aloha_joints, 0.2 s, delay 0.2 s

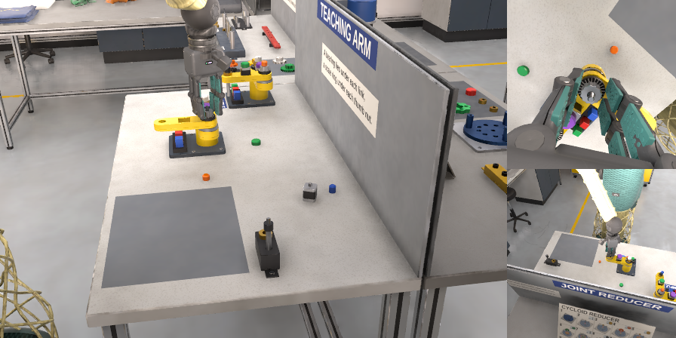R joints 132 3 37 98 -39 -49 121, 725 61 162, 0 1 -100, -93 -37 -1, 33. Torso joints 661. Base. Camera 699 -1199 652, 9 88 -47, 99 -12 -2
[2.305, 0.061, 0.648, 1.707, -0.687, -0.851, 2.114, 0.29, 0.661, 0.000, 0.000, 0.000]

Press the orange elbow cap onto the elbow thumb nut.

[2.330, 0.104, 0.675, 1.718, -0.705, -0.901, 2.028, 0.29, 0.661, 0.000, 0.000, 0.000]
